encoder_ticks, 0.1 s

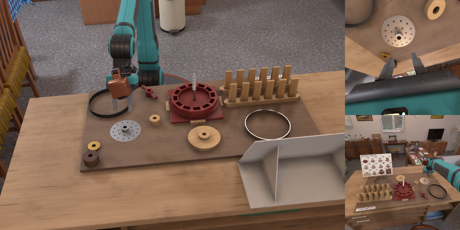R joints 4 -11 116 -2 48 4, 634 -49 132, 44 -6 -90, 13 99 0, 46. Camera 1721 183 1049, -75 -3 -66, 0 100 -4
2096,1926,3366,2024,2598,2096,46

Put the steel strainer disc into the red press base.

2094,1919,3457,1987,2431,2151,46
